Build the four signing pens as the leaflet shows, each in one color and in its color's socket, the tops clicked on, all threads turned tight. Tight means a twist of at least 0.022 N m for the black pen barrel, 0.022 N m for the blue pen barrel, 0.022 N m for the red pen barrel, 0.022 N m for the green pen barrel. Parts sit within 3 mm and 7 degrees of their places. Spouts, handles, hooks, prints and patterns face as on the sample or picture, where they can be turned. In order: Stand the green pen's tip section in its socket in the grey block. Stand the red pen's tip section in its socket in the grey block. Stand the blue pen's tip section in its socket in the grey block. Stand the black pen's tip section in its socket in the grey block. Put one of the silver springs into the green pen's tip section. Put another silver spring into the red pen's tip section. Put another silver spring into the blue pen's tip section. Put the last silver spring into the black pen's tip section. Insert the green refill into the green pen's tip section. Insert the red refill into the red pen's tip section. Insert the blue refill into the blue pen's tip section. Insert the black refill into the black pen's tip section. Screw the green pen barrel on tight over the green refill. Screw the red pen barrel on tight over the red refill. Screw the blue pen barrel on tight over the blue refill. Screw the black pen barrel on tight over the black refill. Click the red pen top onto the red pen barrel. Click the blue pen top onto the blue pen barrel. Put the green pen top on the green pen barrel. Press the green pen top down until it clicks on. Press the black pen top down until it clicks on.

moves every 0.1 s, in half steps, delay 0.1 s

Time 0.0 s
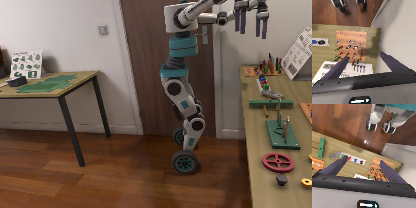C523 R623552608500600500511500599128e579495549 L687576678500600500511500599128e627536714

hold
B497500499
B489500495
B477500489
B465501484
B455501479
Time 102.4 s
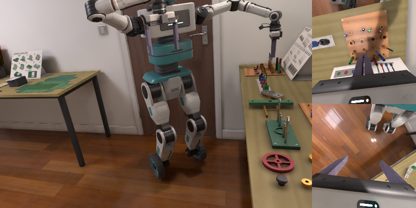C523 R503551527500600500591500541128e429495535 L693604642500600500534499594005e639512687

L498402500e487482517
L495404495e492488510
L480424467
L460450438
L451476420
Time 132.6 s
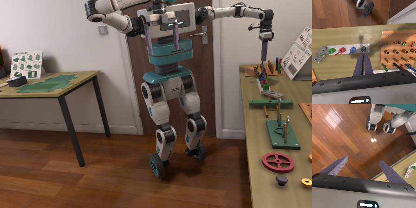C523 R503551527500600500591500541128e429495535 L660599602500600500523500597005e645524676

L500510500
L500510498
L500510498
L500512500
L500512502
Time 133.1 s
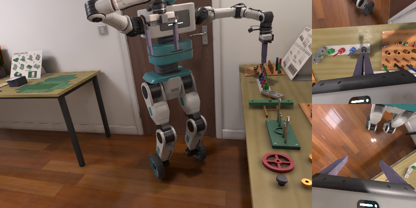C523 R503551527500600500591500541128e429495535 L659602602500600500523500597005e645525675

L500510500
L500510500
L500512500
L500510500
L500510500
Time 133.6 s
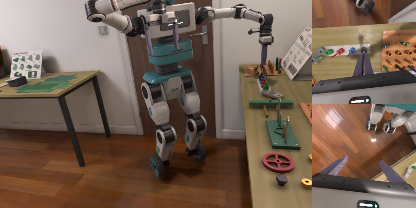C523 R503551527500600500591500541128e429495535 L660605602500600500523500597005e645526675

L500510500
L500510500
L500510500
L500510500
hold
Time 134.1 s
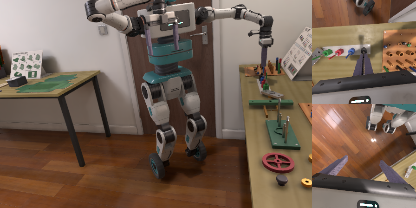C523 R503551527500600500591500541128e429495535 L660608602500600500523500597005e645527675

hold
hold
L500500500500500500513
hold
hold
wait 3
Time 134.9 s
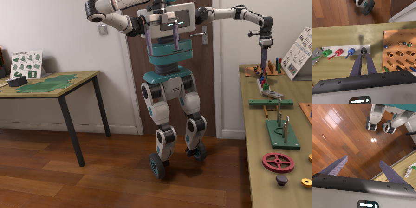C523 R503551527500600500591500541128e429495535 L660609602500600500523500597018e645527675

hold
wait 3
L500498500500500500506
L500486500
L500468500
L500442500
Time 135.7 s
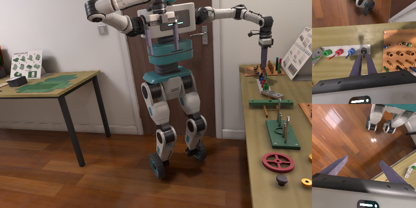C523 R503551527500600500591500541128e429495535 L660607602500600500523500597022e645526675

L504422501
L525422514500502500500
L547440526500504500500
L568476536
L579510544500504500500
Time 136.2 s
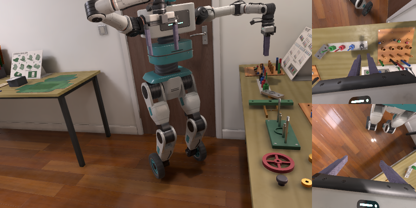C523 R503551527500600500591500541128e429495535 L667589606500600499524501597024e644518678

L582532546
L579540544500504500500
L577546543502504500500
L572550540502504498500
L554554531
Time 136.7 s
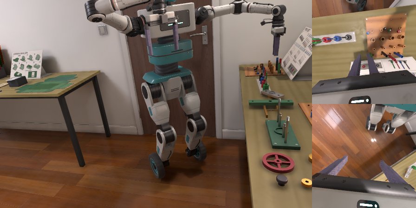C523 R503551527500600500591500541128e429495535 L688599618499600500528500596024e644520678

L536552520500502498500
L520540510
L507526503
L500512500
hold
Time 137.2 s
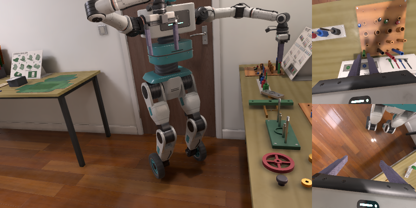C523 R503551527500600500591500541128e429495535 L695609623500600500529500596024e645525676

L500500500
hold
L500502500
L500508498
L500516500
L500528500
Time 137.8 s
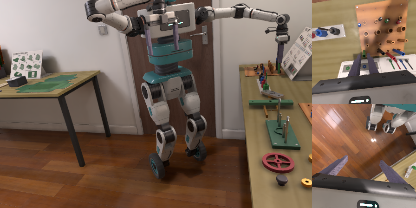C523 R503551527500600500591500541128e429495535 L695611622500600500529500596024e645526676

L500534500
L500530500
L500520500
L500510500
hold
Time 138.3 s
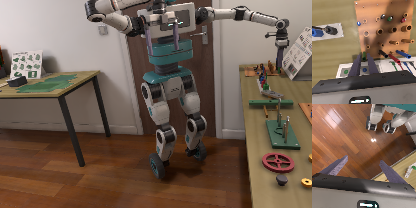C523 R503551527500600500591500541128e429495535 L695618622500600500529500596024e645529674

hold
hold
L500498500500500500477
hold
L500500500
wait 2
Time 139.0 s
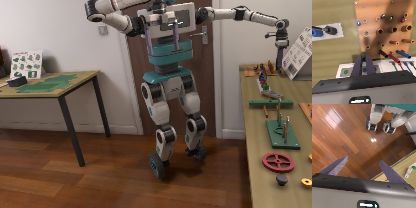C523 R503551527500600500591500541128e429495535 L695618622500600500529500596013e645529675

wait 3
L500486500
L498468498
L492442487500502500500
L481424475
L468420461
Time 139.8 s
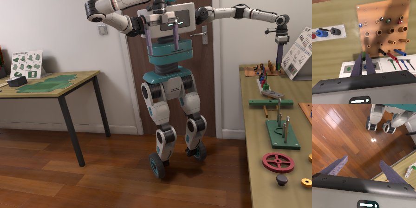C523 R503551527500600500591500541128e429495535 L694609621501600500530500595013e645526676

L456428447
L450440436
L445452431500502502500e508530468
L440462426
L439468424
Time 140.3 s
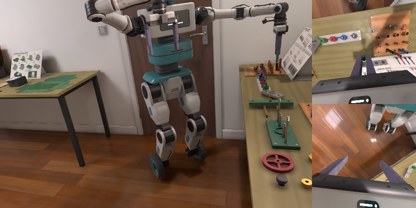C523 R503551527500600500591500541128e429495535 L679590602500600500530500595013e646530670

L437476424
L437480422
L436482420
L436482420500502500500e501514431
L437482422e503488430
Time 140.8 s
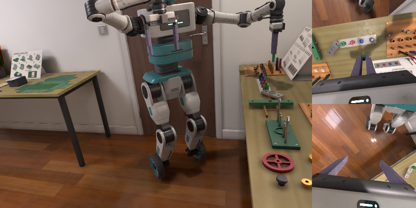C523 R503552527500600500591500541128e429495535 L662584581500600500531500595013e647539651

L437484422e500486433
L437490422e496488432
L439498424e492490432
L447510435498502500500e489498441
L460522450
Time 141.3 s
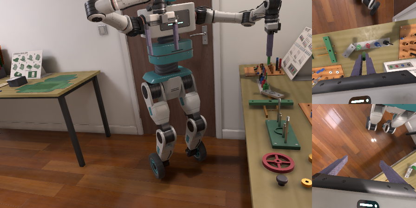C523 R503552527500600500591500541128e429495535 L646583560500600500532500595013e646536632

L479526473
L493524493
L498518500
L502510500
L502504500
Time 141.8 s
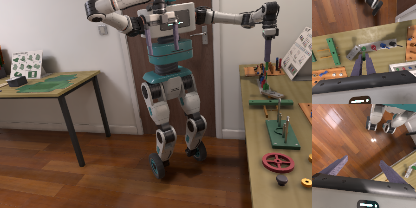C523 R503551527500600500591500541128e429495535 L643588557500600500532500595013e645538630

L500502500
hold
L500502500
hold
hold
hold
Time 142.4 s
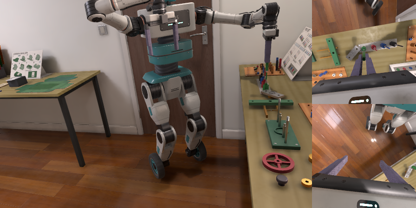C523 R503551527500600500591500541128e429495535 L643589557500600500532500595013e645539630

L500506500
L500516498
L500530498
L500538500
L500542498
L500540498
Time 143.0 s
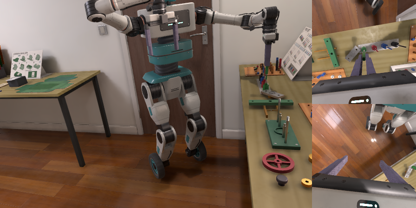C523 R503551527500600500591500541128e429495535 L643594556500600500532500595013e645541630

L500530498
L500520500
L500512500
L500508500
hold
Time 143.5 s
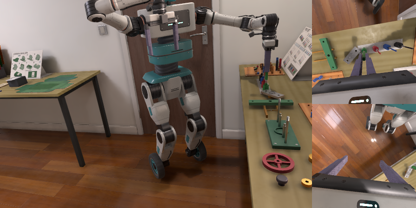C523 R503551527500600500591500541128e429495535 L643602556500600500532500595013e644544631

L500502500
L500502502
hold
L500500500
hold
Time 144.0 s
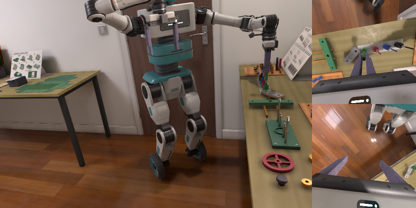C523 R503551527500600500591500541128e429495535 L643603556500600500532500595013e644544631

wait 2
L500502500
L500504500
L500504500
L500502500500496500500
L500502500500472500500
L500500500500446500500
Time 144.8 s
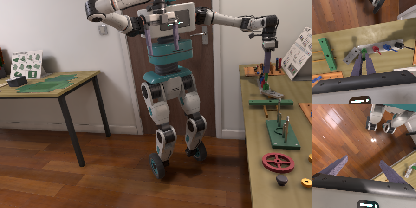C523 R503551527500600500591500541128e429495535 L643603556500600500528500596013e644544631

L500500500500434500500
L500500500500432500500
L500502500500432500500
L500500498500432500500e500500498
L500500498500434500500
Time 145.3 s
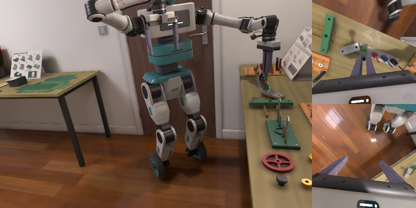C523 R503551527500600500591500541128e429495535 L643604556500600500467500594013e643546631

L500500498500434500500
L500504500500432500500
L502504500500436500500
L500502500500462500500
L500500500500488500500
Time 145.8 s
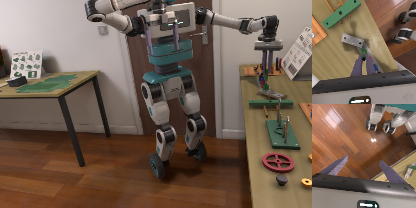C523 R503551527500600500591500541128e429495535 L643604556500600500419500559013e642548630

L500498500500498500500
hold
L500500500
L500500500500510500500
L500502500500550500500
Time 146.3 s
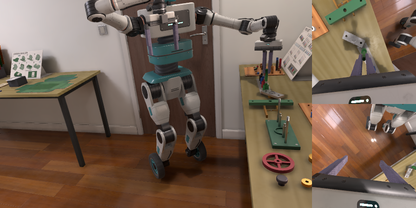C523 R503551527500600500591500541128e429495535 L643604556500600500419500558013e642548630

L500502500500588500500
L500502502500604500500
L500502502500606500500e507484503
L500500500500606500500
L500500500500608500500
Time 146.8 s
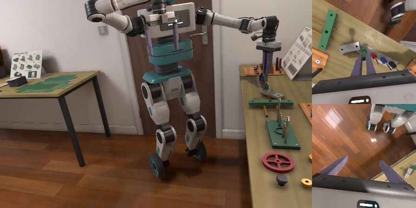C523 R503551527500600500591500541128e429495535 L643604556500600500490500599013e643545631

L500500500500608500500
L500500500500608500500
L500500500500606500500
L500500498500606500500
L500500498500608500500e504486501
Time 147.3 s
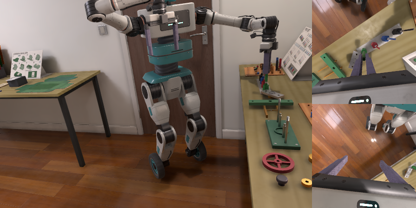C523 R503551527500600500591500541128e429495535 L643605556500600500579500562013e644543631

L500500498498608502500
L500500500498608502500
L500500498498608500500
L500500498500608500500
L500500498500608500500
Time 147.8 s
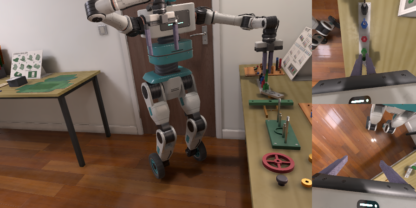C523 R503551527500600500591500541128e429495535 L643605556500600500594500465013e645541631

L500500498498608500500
L500500498498606502500
L500500498498606502500e503490504
L500500498498608500500
L498500498498608500500
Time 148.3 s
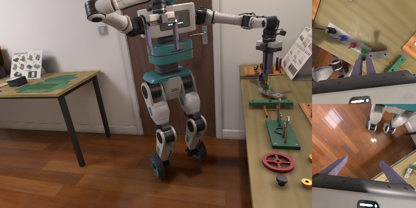C523 R503551527500600500591500541128e429495535 L643605556500600501520500402013e645539631

L500500498500608502500
L500500498500608502500
L498500500498608502500
L498500500498608500500e505486503
L500500500498596502500
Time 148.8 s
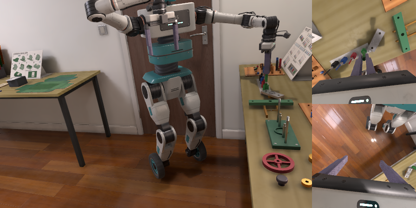C523 R503552527500600500591500541128e429495535 L643605556500600500427501432013e645537631

L500500500500556502500
L500500500500520500500
L498500500500504500500
hold
L500500500500500500510
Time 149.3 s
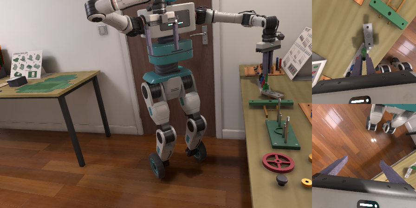C523 R503551527500600500591500541128e429495535 L643605556500600500407500462013e646537631

L500500500500500500506
hold
hold
L500500500500490502500
L500500500500450500500
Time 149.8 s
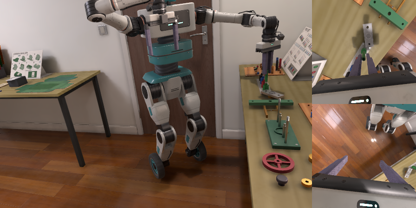C523 R503551527500600500591500541128e429495535 L643605556500600500407501462019e646537631

L500500500500410500500
L500500500500394500500
L500500500500392500500
L500500500500390500500
L500500500500390500500
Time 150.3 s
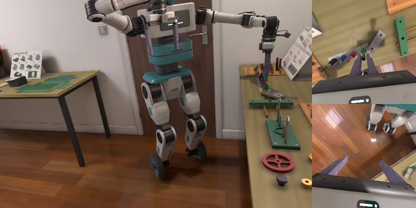C523 R503551527500600500591500541128e429495535 L643605556500600500459500409019e645539631

L500500500500392500500e500500500
L500500500502392500500
L500500500502390500500
L500502500500390500500
L500500500500392498500
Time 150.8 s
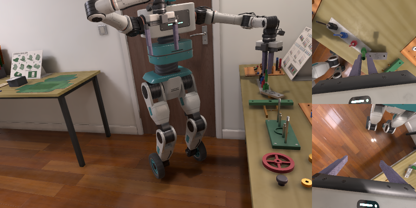C523 R503552527500600500591500541128e429495535 L643605556500600500566500425019e645540631

L500498502500392500500
L498500500500390500500
L500500500502390500500e499500496
L500500500502392500500
L500500500500392500500
